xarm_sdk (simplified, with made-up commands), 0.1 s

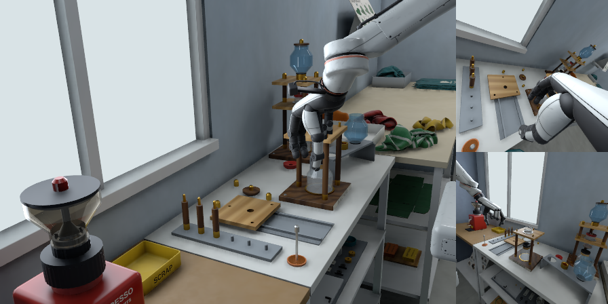R 491 114 232, 1 -2 -100, 71 -71 2, 70, tips 22 20 177, 34 112 178, 9 112 178, -14 57 94, -30 55 85. Base. Camera 121 1099 593, 50 -81 -31, -86 -51 -5
arm.set_servo_cartesian([490.8, 114.3, 231.9, 178.9, 0.3, 45.0])
arm.set_gripper_position(439)
arm.move_thumb(21.7, 20.4, 176.9)
arm.move_index(34.1, 112.0, 178.0)
arm.move_middle(9.3, 112.2, 178.0)
arm.move_ring(-13.9, 57.2, 93.8)
arm.move_little(-30.3, 55.5, 84.8)
base.move(0.0, 0.0, 0.0)

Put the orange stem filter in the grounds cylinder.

arm.set_servo_cartesian([481.5, 162.4, 206.3, 179.9, -0.2, 50.5])
arm.set_gripper_position(440)
arm.move_thumb(21.8, 20.2, 176.9)
arm.move_index(34.1, 112.2, 178.1)
arm.move_ring(-13.9, 57.2, 94.0)
arm.move_little(-29.9, 55.5, 84.9)
